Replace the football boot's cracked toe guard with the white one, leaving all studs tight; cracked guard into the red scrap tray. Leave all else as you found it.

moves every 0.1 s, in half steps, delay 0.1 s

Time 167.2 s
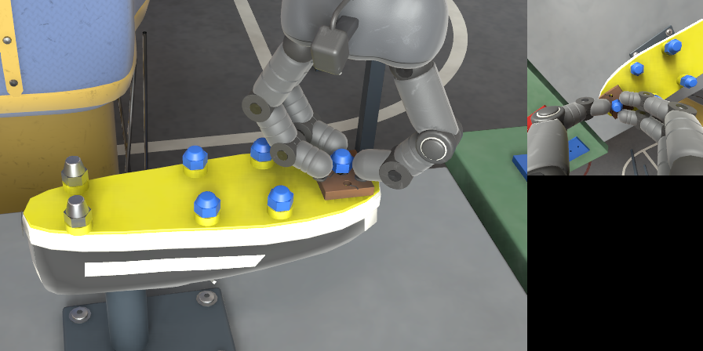C538 R521597381500600500410500543014t500481658i515517660m485517660e417463397

hold
Rm500501500
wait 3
R500496503500502500500
R502496501500506500500t500505500i500495500m500496500
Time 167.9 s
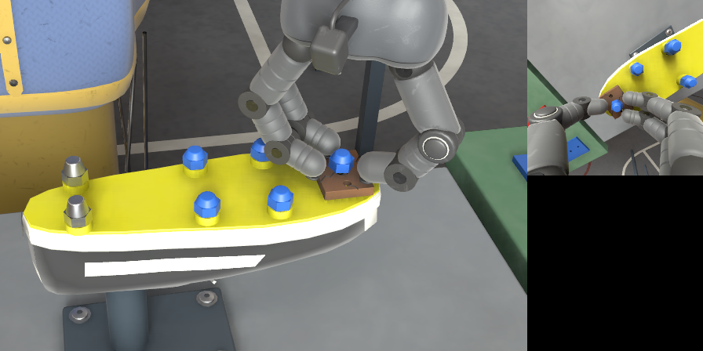C538 R521597381500600500410500544021t500478658i515520660m485521660e417463397

Rm500495500
Rt500505500i500495500m500495500
Rt500503500i500495500m500495500
Rt500503500i500495500m500495500
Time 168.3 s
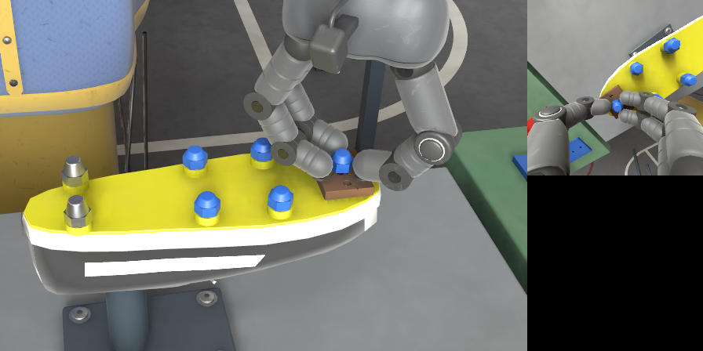C538 R521597380500600500411500546010t500483659i515515660m485515660e417464397

Rt500503500i500495500m500495500
Rt500504500i500499500m500495500
Rt500499500m500494500
Rt500500499i500498499m500499499
R499498502500498500500t500502498i500496498m500498498
R499498502500496500500t500505497i500495497m500497497
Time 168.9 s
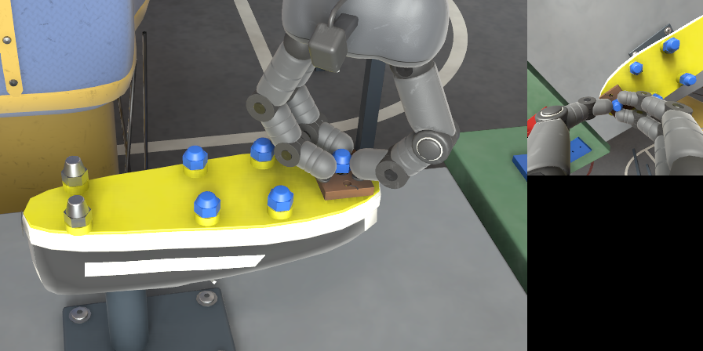C538 R521597381500600500411500545005t500484659i515512661m485512661e417463397

R500498503500496500500t500503498i500497498m500498498
Rt500501500i500499500m500499500
Rt500498501i500502501m500501501
Rt500497501i500503501m500503501
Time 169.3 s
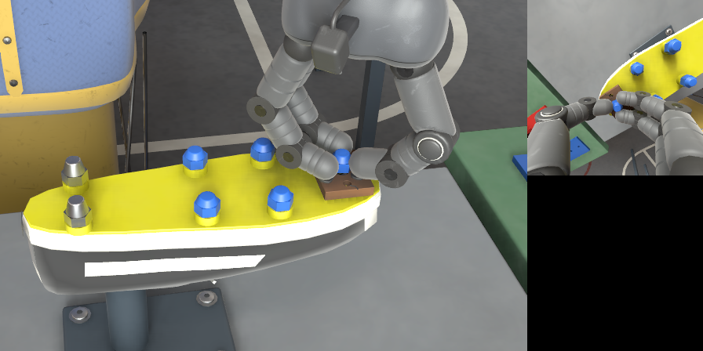C538 R521597381500600500410500544005t500485659i515512661m485512661e417463397

Rt500496500i500505500m500504500
Rt500495500i500505500m500505500
Rt500495500i500508500m500508500
Rt500497500i500506500m500506500
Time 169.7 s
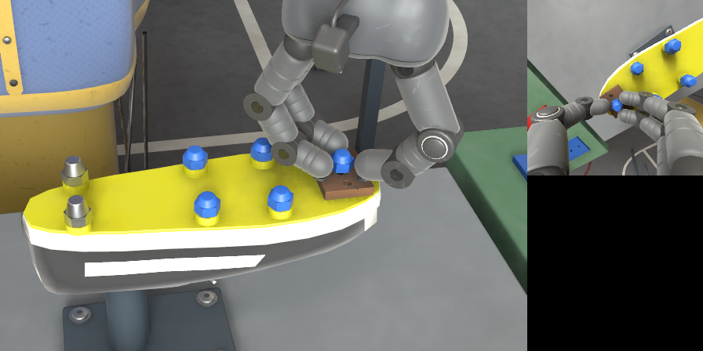C538 R521597381500600500410500544014t500480659i515516661m485516661e417463397

R499498502i500503499m500504499
Rm500501499
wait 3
R499498502500504500500t500505500i500496500m500496500
Ri500495500m500495500
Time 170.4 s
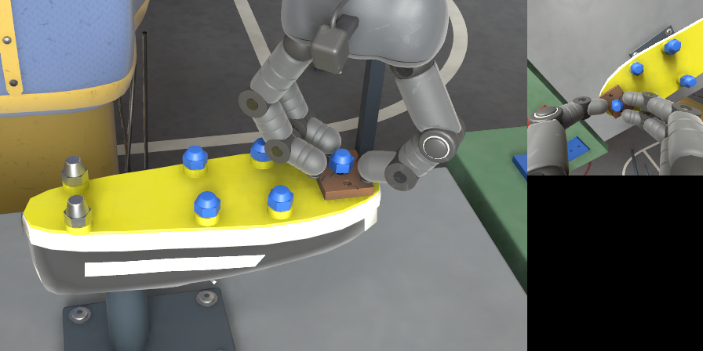C538 R521597381500600500410500544020t500478659i515520660m485521660e416463397

Rt500505500m500495500
Rt500504500i500495500m500495500
Rt500503500i500495500m500495500
Rt500499500i500495500m500495500
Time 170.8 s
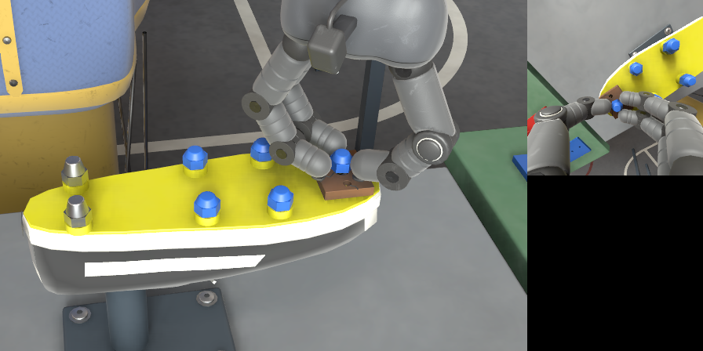C538 R521597381500600500411500545010t500483659i515515660m485515660e416464396

Ri500495500m500495500
Ri500499500m500494499
Rt500501499m500499499
R502498501499498502500t500503499i500499499m500498498
R502498501499496502500t500505498i500497498m500497498
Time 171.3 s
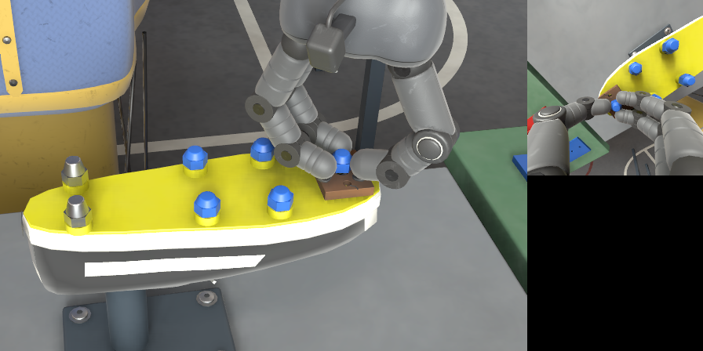C538 R520597381500600500411500545006t500483659i515511660m485511661e417463397

Rt500503499i500498499m500497499
Rt500500499i500499500m500499500
R499498502t500498500i500501500m500501500
Rt500496500i500503500m500502500
Rt500495500i500504500m500504500
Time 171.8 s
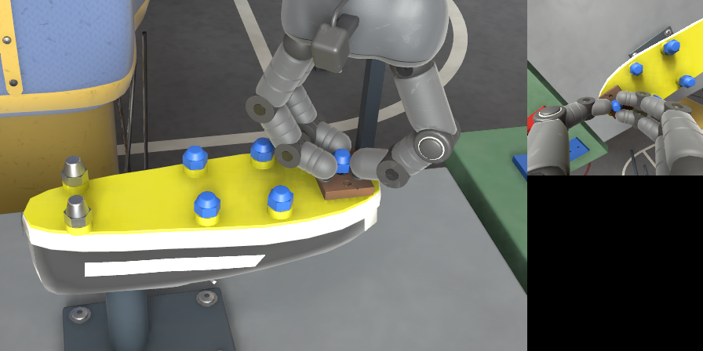C538 R520597381500600500410500543006t500483658i515511660m485512661e417463397

Rt500495500i500505500m500505500
Ri500507500m500509499
Ri500506500
Rm500504500
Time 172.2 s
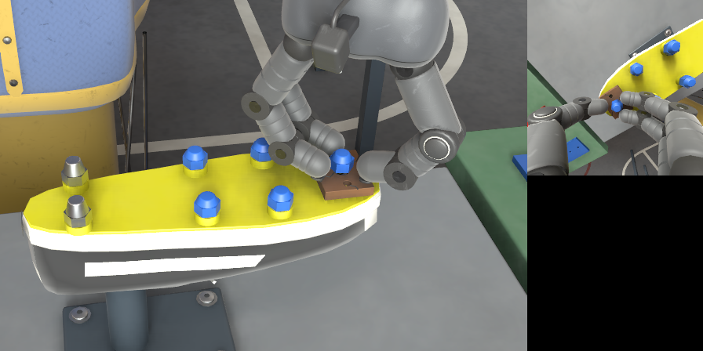C538 R520597381499600500410500543018t500478658i515518660m485519660e417463397

hold
Rm500499500
hold
Rt500501500
R500498503500504500500t500505500i500496500m500496500
Ri500495500m500495500
Rt500504500i500495500m500495500
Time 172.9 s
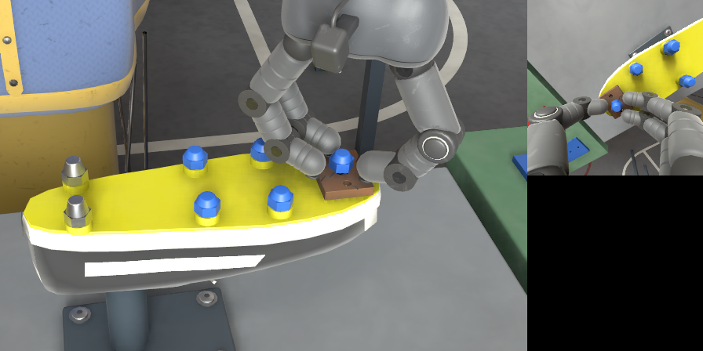C538 R521597381499600500411500545017t500480658i515519660m485519660e417463397

Rt500503500i500495500m500495500
Rt500503500i500495500m500495500
Rt500503500i500495500m500495500
Rt500499500i500495500m500495500
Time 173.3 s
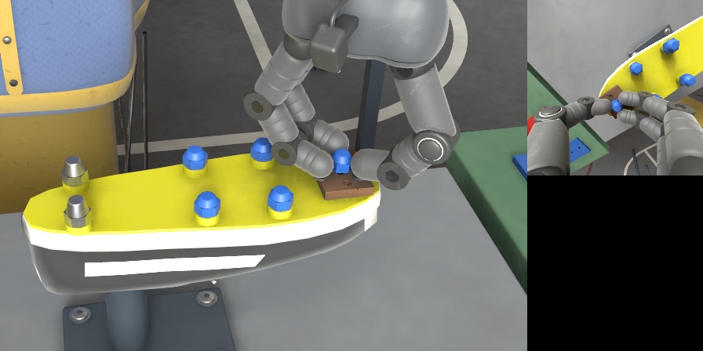C538 R521597381499600500411500545008t500483658i515514660m485514660e417463397

Ri500499500m500495500
Rt500500499m500499499
R502498501498498499500t500503499i500499499m500499499
R502498501498496499500t500505498i500497498m500498498
Rt500503499
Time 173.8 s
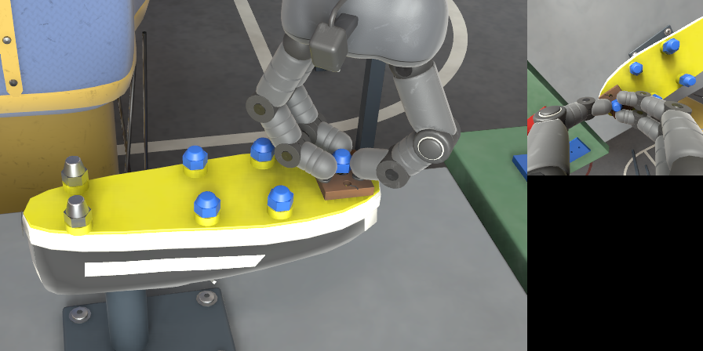C538 R521597381500600500410500544005t500484658i515511660m485511660e417463397

Rt500500499i500499500m500499500
Rt500497500i500501500m500501500
Rt500496500i500503500m500502500
Rt500495500i500504500m500504500
Rt500495500i500505500m500505500
